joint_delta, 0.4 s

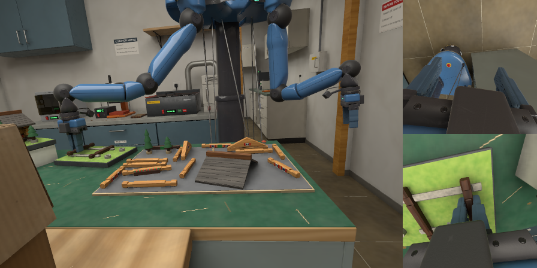R joints 69 36 58 0 -94 -46, 285 -741 46, 0 0 -100, -39 -92 0, 13. L joints 35 -5 118 0 -108 27, 352 405 57, 7 5 -100, 88 -47 4, 94. Torso joints 789. Base. Camera 1175 -316 271, -97 9 -23, 11 99 -7

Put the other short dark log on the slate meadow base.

R500504476500520500487 B500500500
